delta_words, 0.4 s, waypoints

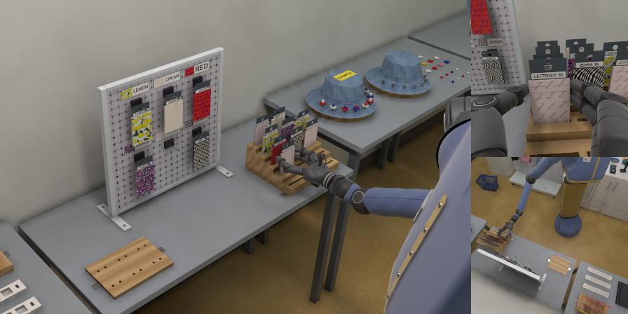R 255 1193 1799, -68 1 73, 73 12 67, 73, tips 0 -48 177, 15 46 178, -15 50 178. Base. Camera 2076, 3 56 83, 100 -5 0

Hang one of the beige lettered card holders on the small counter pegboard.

R left 10 up 54 near 12 close 15t500504500i500498500m500497500 B500500500
